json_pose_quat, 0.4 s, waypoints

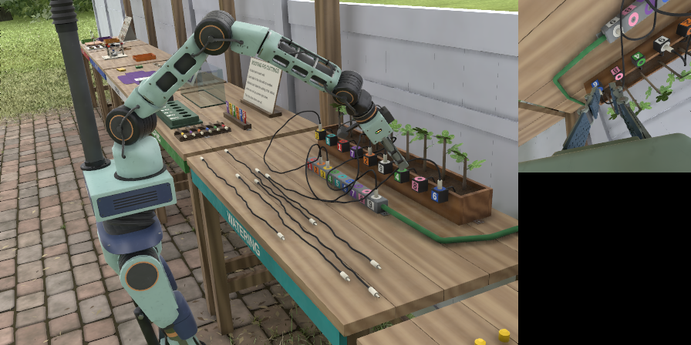R 684 -312 1055, 58 5 -82, 24 95 22, 24. Base. Camera -161 -1485 1595, 32 87 -36, 92 -38 -9
{"arm": {"position": [0.684, -0.312, 1.055], "rotation": [0.296, 0.148, 0.941, 0.071], "gripper": 0.024}, "base": [0.000, 0.000, 0.000]}

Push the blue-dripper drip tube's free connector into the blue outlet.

{"arm": {"position": [0.618, -0.215, 1.069], "rotation": [0.162, 0.321, 0.923, 0.140]}}
